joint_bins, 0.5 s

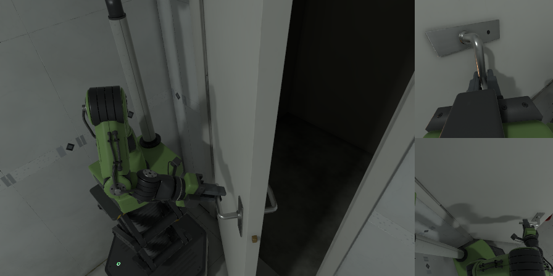R joints 13 29 -17 136 -69 4 17, 394 108 1018, 43 75 -50, -26 -42 -87, 18. Torso joints 190. Camera 773 -236 1723, -56 47 -68, 68 73 -6

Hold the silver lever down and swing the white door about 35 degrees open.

129 126 127 130 128 129 125 151 128
